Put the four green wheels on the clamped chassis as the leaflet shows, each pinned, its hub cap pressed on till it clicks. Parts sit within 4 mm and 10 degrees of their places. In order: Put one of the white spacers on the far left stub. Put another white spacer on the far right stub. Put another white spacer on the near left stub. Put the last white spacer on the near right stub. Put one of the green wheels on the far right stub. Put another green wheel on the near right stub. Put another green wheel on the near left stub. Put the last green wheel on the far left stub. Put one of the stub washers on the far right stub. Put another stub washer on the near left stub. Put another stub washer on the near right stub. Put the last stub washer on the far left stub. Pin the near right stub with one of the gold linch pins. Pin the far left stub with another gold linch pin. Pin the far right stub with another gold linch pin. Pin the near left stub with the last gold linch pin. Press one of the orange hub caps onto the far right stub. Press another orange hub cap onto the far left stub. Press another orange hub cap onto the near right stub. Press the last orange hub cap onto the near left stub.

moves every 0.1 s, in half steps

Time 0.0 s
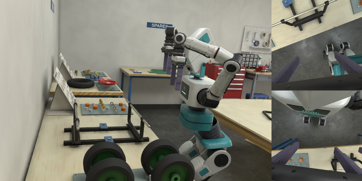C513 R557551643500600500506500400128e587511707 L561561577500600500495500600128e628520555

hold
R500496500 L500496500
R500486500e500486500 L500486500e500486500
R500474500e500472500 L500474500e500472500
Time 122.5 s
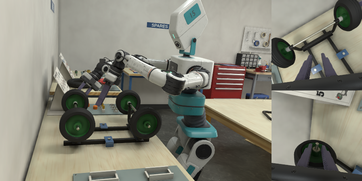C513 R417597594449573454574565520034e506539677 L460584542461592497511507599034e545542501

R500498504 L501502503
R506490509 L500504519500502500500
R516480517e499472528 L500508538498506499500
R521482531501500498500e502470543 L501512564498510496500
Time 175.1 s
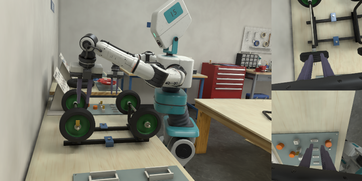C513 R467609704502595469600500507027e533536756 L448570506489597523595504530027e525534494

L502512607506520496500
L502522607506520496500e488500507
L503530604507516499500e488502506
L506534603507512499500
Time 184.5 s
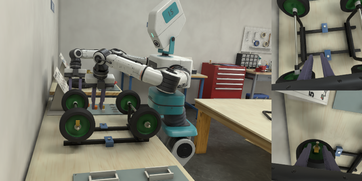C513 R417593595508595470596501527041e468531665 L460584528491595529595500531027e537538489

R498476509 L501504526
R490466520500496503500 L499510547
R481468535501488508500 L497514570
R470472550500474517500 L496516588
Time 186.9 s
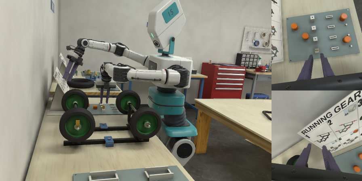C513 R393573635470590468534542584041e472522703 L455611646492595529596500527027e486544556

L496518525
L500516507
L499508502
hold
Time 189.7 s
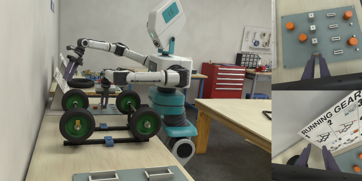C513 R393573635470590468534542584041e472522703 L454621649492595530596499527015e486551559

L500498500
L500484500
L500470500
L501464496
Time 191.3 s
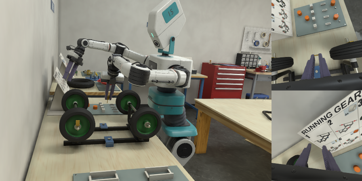C513 R393574635470590467534542584041e472522703 L467590597484592535597508522015e508537508

L519474396504506508500
L519474396504506508500
R500500500 L519474396504506508500
L519476396504506508500e605506447
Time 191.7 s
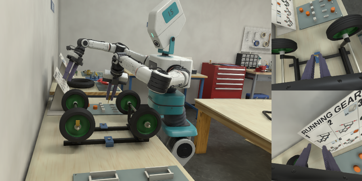C513 R393574635470590467534542584041e472522703 L470585577480590539597514519015e529540492

L519480396506504509500e611504456
L521480396504504508500
L524480395502504507500
L526484397
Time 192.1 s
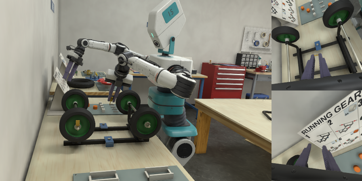C513 R393574635470590467534542584041e472522703 L476580551475587543597520516015e552541485

L529486396498500499500
L534488395496498495500
L539488396496496492500
L545492398494494488500
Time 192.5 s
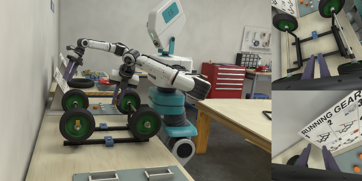C513 R393574635470590467534542584041e472522703 L484577528477588541597517518015e567542484

L552494401491494486500
L565498408491494486500
L574500418491492486500
L587504438492492484500
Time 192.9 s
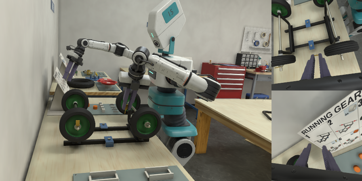C513 R393574635470590467534542584041e472522703 L496576510483592536597509522015e577542485

L597508461492494484500e565508514
Re498502499 L598512494494494488500e570514520
L591514519494496491500e572516524
L571514529496498492500
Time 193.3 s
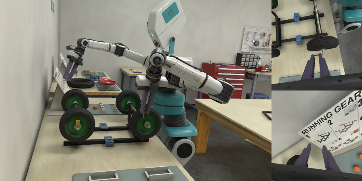C513 R393573635470590467534542584041e472523703 L519579508490595530597502526015e593545490

L549514527498498493500
L524520515
L506524505
L502518501501500498500
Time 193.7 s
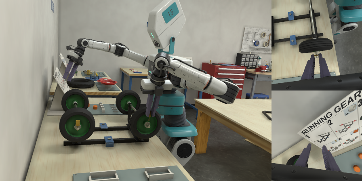C513 R393574635470590468534542584041e472523703 L524583511492595529596500527015e599545493

hold
hold
hold
L495510506
L493520512
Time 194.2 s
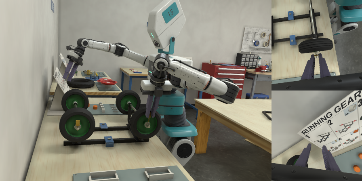C513 R393574635470590468534542584041e472523703 L524584512492595529596499527015e600545493

L496522512
L499518504
L500518500
L500520500
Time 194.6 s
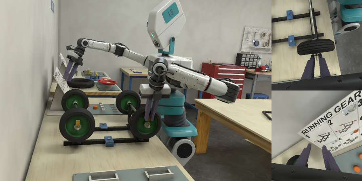C513 R393573635469590468534542584041e472523703 L523589513492595529596499527015e601545493

L500520500
L500520500
hold
hold
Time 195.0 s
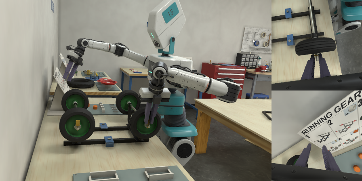C513 R393574635470590468534542584041e472523703 L523592513492595529596499527015e602545494

L500502500
hold
L500502500500500500526
hold
hold
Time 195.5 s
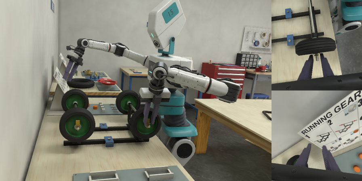C513 R393574635470590467534542584041e472523703 L523593513492595530596500527025e602545494

hold
hold
hold
R504506505 L500490497
R510516517500496503500 L502474491
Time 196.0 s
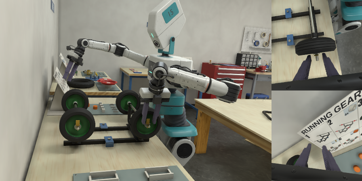C513 R393574635469590468534542584041e472523704 L523592513492595530596499527041e602545494

R517532533504488508500 L498454486500504503500
R526546545509478514500 L490434483497510508500e476506489
R532558554514470521500 L475428486496516512500e462506481
R536562562519464527500 L458434499496522515500
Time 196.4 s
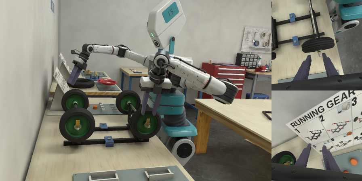C513 R399583645465588469516539591041e477527717 L521579509489595529598506520041e597546491

R536564568523462533500 L441450521494528518500
R538564569523464535500 L431464545490532523500
R538564566523466535500e558524572 L429480567490534523500
R538562566523468535500 L434492580494532521500
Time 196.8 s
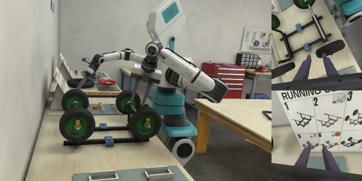C513 R407598660450582472482521596041e489533735 L507570519481595526598521496041e584543486

R537560563519472532500 L441502588498528516500
R538564562514474528500 L449510594502526511500
R535558557510480523500 L453514595504522505500
R531550549506486515500 L456518595505518504500
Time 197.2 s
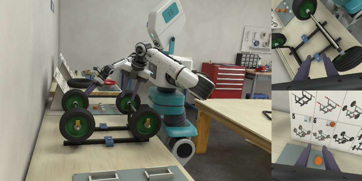C513 R415611673438573470461504592041e504541747 L495572539479593530593529476041e568541484

R522544534504492508500 L456522595506516502500
R511536518502496504500 L456524595504514501500e412490506
R505524506 L453526592504510501500
L451526588504506501500
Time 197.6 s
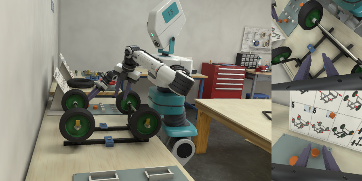C513 R418619678436570469457500590041e509544750 L485577560482592534590530467041e548539486

L452528584504504501500
L455526576503504500500
L462522559
L473516542502502501500e461496518
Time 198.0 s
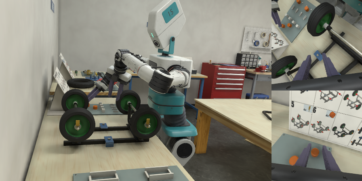C513 R418619678436571469457500590041e509544750 L476582575484592536589530464041e529539492

L485510524e479498511
L493502510e493502502
Le501500498
hold
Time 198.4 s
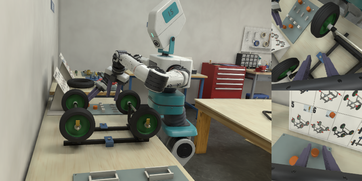C513 R418618678436571469457500590041e509544750 L473584579484591537588530464041e526539494

hold
R500514497
R501526496
R500532497
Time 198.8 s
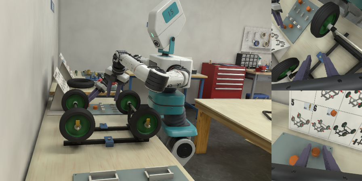C513 R418622677436571469457500590041e508545749 L473584579484591537588530464041e526539494

R501530498
R501522498
R500514500
R500508500
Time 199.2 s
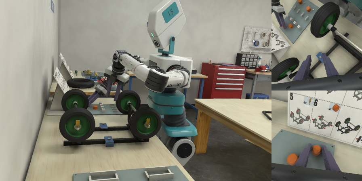C513 R418627677436571469457500590041e506546749 L473584579483591537588530464041e526539494

hold
hold
R500500500502500501460
hold
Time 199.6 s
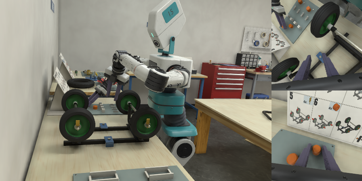C513 R418627677436571469457500590041e506546749 L473584579483591537588530464041e526539494

hold
hold
hold
hold
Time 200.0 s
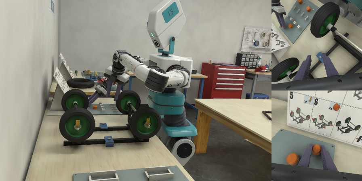C513 R418627677436570470457499590031e506547749 L473584579484591537588530464041e526539494

R500498500
R500484500
R498472499498500499500
R497470488495502496500
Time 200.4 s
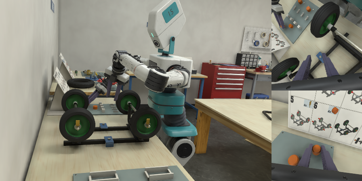C513 R418623677436571469457501590031e507545749 L473584579483591537588530464041e526539494

R493472472490506493500
R487470450484512485500
R483466437477518477500
R484466432469524471500
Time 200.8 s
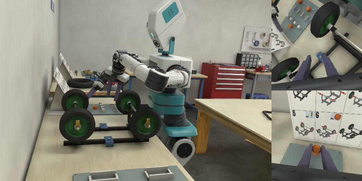C513 R415616665442574465468519593031e501543745 L473584579484591537588530464041e526539494

R485466434461528468500e459484469
R491472443458530466500e468486473
R493476450458530466500
R496482452460528467500 L500500500
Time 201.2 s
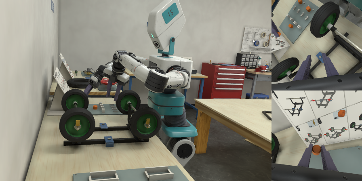C513 R413610653453575454499552585031e493540740 L473584579483591537588530464041e526539494

R499484452460526467500
R499486452459526464500
R497488450461524463500
R496488449463524462500
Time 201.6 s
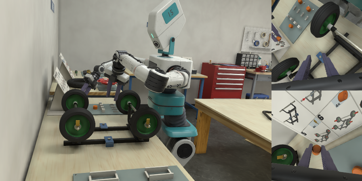C513 R413607642463571440531570564031e489543736 L473584579483591537588530464041e526539494

R495488446465522461500
R495486444467522457500
R495486441469522454500e469510464
R492484431472522454500e464506455
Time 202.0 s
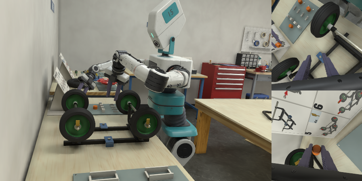C513 R411604629475565428564567538031e483546729 L473584579483591537588530464041e526539494

R491484423475520453500e461508445
R491484423482514461500e462508441
R494486432489508474500e468504446
R500494450495504486500e481496465
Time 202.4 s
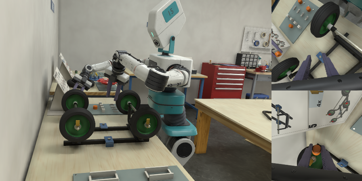C513 R410601613484562423582551524031e475547717 L473584579483591537588530464041e526538494

R505498466498502496500e489496479
R503498482
hold
hold
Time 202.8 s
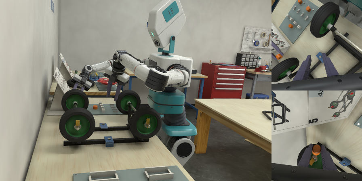C513 R411601610484561423583551523031e474547714 L473584579484591537588530464041e526538494

hold
R507492488
R514486475
R516488469
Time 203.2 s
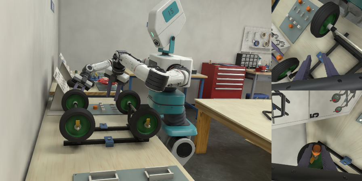C513 R412599606484561423583551523031e473546713 L473584579484591537588530464041e526538494

R516490469
R511494473
R507496478
R506500479
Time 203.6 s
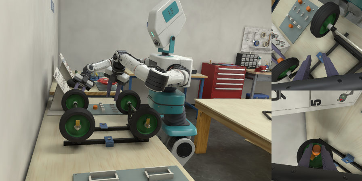C513 R415598601484562423583551524031e472544711 L473584579484591537588530464041e526538494

R506500479
R506500479
R505500481e494490488
R508500476498500499500
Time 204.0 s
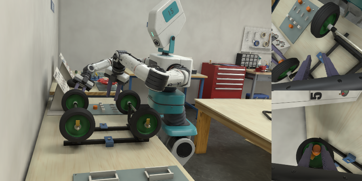C513 R415598598484562423583551523031e471543709 L473584580483591537588530464041e526538494

R509500469
hold
hold
R505500476 L499502494
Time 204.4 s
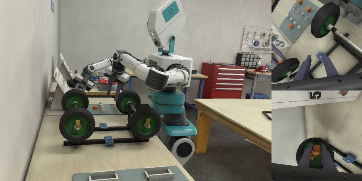C513 R415598598484562423583550523031e471542708 L473584580484591537588530464041e526538494

R503500482
R502500491
R500500500
R498500503
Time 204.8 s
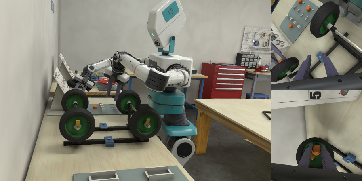C513 R415598598484561423583550523031e471543709 L473584579483591537588530464041e526538494

R497500508
R496500509 L499500502
hold
R497500510 L500500503
hold
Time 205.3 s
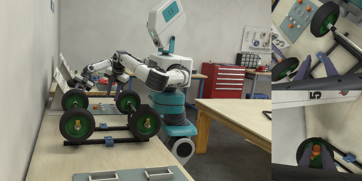C513 R415598598484561422583550523031e471544709 L473584579483591537588530464041e526538494

R496500512502500501510
R496500509 L500498500
hold
hold
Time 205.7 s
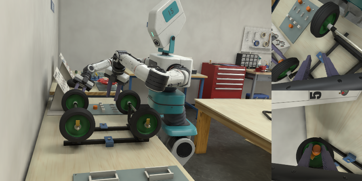C513 R415598599484561423583551523040e471544709 L473584579484591537588530464041e526538494

hold
hold
R502498501 L499502502
R505488514 L495504516500504503500
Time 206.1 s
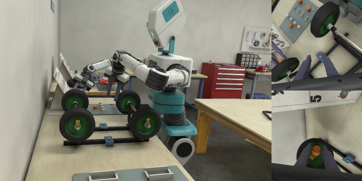C513 R415598600484561423583551523041e472543710 L473584579483591537588531464041e526538494

R505480529 L492508534500508507500
R507480543499502494500e514486531 L485514556496514512500
R510484553501506488500 L477520573494520518500
R513490575502512481500 L469522584492530527500
